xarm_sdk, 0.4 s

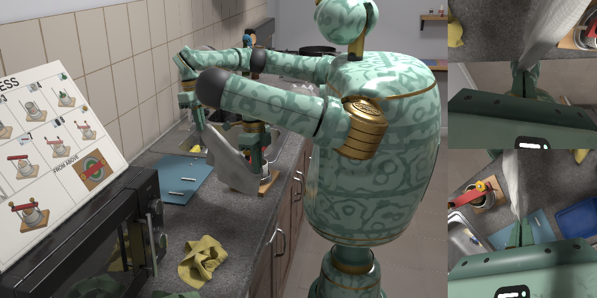R 481 -117 258, -16 6 -98, 39 92 -1, 2. L 288 -27 166, -8 4 -100, -37 -93 -1, 2. Base. Camera 128 1126 726, 20 -90 -39, -98 -21 -4
right.set_servo_cartesian([481.0, -117.5, 258.2, -179.7, -10.0, 157.1])
right.set_gripper_position(18)
left.set_servo_cartesian([288.5, -26.8, 166.3, -179.7, 5.3, -21.7])
left.set_gripper_position(16)
base.move(0.0, 0.0, 0.0)

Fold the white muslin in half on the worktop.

right.set_servo_cartesian([479.8, -117.2, 257.9, -179.7, -10.0, 157.1])
right.set_gripper_position(36)
left.set_servo_cartesian([288.2, -26.5, 165.8, -179.7, 5.4, -21.7])
left.set_gripper_position(0)
base.move(0.0, -0.1, 0.0)
